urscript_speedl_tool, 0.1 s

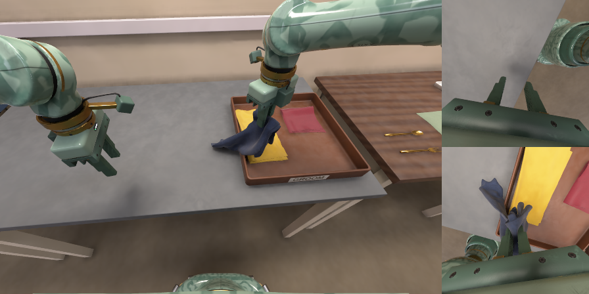R 115 316 337, 0 100 0, 80 0 60, 11. L -247 322 209, 0 100 0, 22 0 -98, 40. Base. Head 0 52. Camera 485, 0 79 62, 100 0 0

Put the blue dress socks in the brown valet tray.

speedl(in_tool([0.000, 0.000, 0.000, 0.00, 0.00, 0.00]), a=5) # right
rq_move(242) # right
speedl(in_tool([0.000, 0.000, 0.000, 0.00, 0.00, 0.00]), a=5) # left
rq_move(162) # left
set_base([-0.044, -0.103, -0.11])
set_head([0.00, 0.00])
